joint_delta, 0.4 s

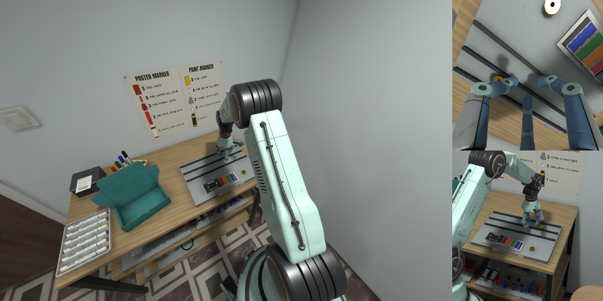R joints 22 39 87 4 47 -114, 506 -214 80, -1 0 -100, 0 100 0, 36, tips 0 -26 147, 23 13 146, -23 13 146. Torso joints 279. Base. Camera 36 159 713, 55 -45 -70, -63 -78 0

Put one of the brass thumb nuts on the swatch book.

R530570391499534281501t500499500i500500500m500500500
